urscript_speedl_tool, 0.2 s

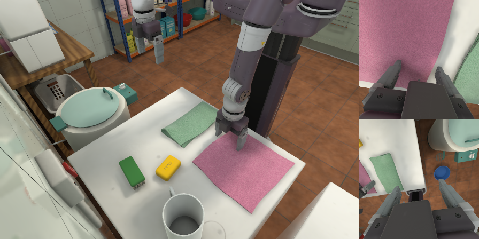R -119 396 710, 0 100 0, -69 0 72, 94. L 157 622 496, 3 100 -2, -67 3 74, 85. Camera 637, -3 72 69, 100 4 0

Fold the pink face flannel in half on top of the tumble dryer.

speedl(in_tool([0.000, 0.000, 0.000, 0.00, 0.00, 0.00]), a=5) # right
rq_move(0) # right
speedl(in_tool([0.000, -0.005, 0.007, 0.01, 0.00, 0.00]), a=5) # left
rq_move(54) # left
